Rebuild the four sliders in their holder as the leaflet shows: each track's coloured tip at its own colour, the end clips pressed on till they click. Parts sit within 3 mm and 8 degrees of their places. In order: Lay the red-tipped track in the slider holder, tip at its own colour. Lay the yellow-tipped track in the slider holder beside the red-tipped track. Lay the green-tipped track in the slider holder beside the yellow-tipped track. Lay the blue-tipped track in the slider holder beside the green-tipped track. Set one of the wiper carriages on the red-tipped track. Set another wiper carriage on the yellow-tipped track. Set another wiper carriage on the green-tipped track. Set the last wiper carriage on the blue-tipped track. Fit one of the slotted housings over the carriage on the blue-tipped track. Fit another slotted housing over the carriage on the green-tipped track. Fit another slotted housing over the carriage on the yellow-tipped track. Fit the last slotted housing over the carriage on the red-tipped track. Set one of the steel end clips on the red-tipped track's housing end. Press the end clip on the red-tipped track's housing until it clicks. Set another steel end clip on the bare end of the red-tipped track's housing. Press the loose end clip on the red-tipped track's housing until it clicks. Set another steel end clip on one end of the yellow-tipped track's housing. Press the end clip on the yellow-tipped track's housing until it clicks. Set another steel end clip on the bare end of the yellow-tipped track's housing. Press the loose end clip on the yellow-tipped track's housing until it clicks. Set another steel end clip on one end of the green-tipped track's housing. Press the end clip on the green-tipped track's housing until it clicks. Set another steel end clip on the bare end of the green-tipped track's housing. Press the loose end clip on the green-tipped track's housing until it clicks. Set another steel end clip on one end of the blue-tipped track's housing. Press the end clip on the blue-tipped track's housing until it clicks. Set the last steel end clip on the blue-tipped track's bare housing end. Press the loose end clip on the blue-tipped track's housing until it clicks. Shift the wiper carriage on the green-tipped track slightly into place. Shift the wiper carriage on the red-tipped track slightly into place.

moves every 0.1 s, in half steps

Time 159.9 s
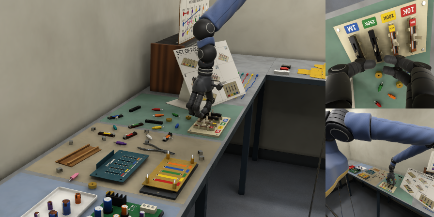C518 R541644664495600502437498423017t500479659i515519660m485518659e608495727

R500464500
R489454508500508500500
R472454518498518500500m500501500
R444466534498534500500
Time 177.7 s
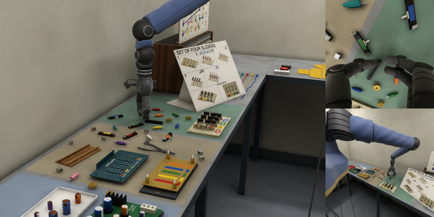C518 R482646661500600500484500599022t500477659i515522660m485522660e566505704

hold
hold
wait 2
R502498498
R504502497
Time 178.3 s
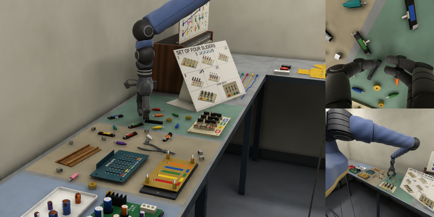C518 R482646661500600500484500599022t500477659i515522660m485522660e566505704

R504506497500498500500
R504506497
R502506498
R502506498
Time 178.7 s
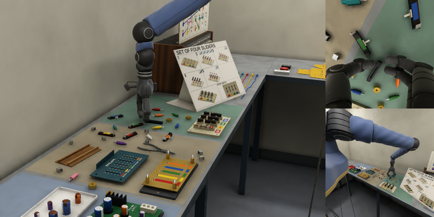C518 R482648661500600500483500599022t500477659i515522660m485522660e566506704

R504506497
R504506499
R502506500
R502506500
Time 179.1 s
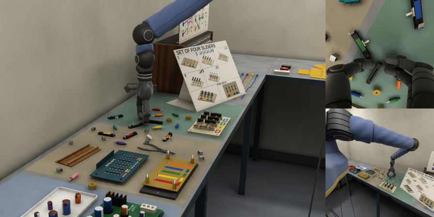C518 R482650661500600500483500599022t500477659i515522660m485522660e565507703

R504506499
R504504499
R502502498
R502500498
